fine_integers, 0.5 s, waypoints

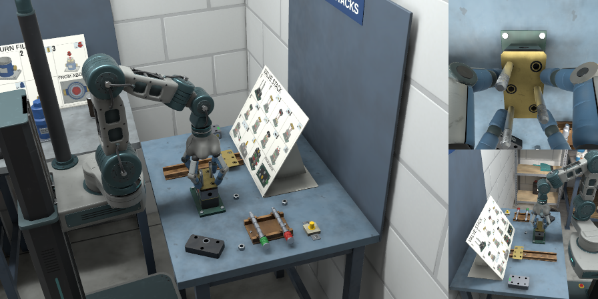R 348 -147 104, -1 0 -100, 65 -76 0, 65, tips 0 -42 157, 43 0 157, 0 42 157, -43 0 157. Base. Camera 3 -1466 1080, 25 80 -54, 94 -33 -5
34841,-14691,10423,29431,10946,-94,6535,0,-4186,15678,4305,0,15677,0,4249,15697,-4260,0,15686,0,0,0

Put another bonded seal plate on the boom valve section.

34874,-14692,9676,29421,10947,-22,7825,0,-4993,15774,4912,0,15776,0,4955,15796,-4967,0,15785,6,0,1
